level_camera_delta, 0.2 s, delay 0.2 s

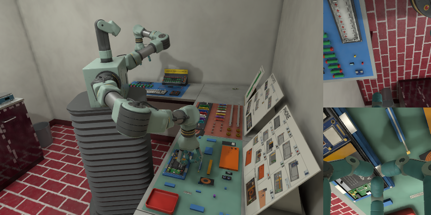R 85 606 714, 0 100 1, 16 1 -99, 13, tips 0 -14 133, 13 7 133, -13 7 132. L -190 328 1655, 0 100 0, 4 0 -100, 142, tips 0 82 147, 71 -41 147, -71 -41 147. Base. Camera 1450, -3 42 91, 100 6 0

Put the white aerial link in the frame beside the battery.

R552509514500500500501t500500500i500500500m500500500 L499500500500500500500 B500500500
